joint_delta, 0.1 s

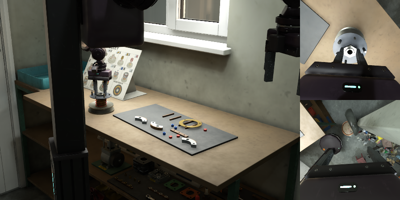R joints 147 4 125 116 31 36 148, 343 -494 1227, 0 0 -100, 0 -100 0, 110. L joints -31 33 55 67 -74 -44 -104, 135 633 893, 0 0 -100, -83 55 0, 38. Torso joints 940. Base. Camera -236 -1201 1466, 31 90 -31, 94 -33 0

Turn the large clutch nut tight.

R500501499500500500499500 L499502502504493499503514 B500500500
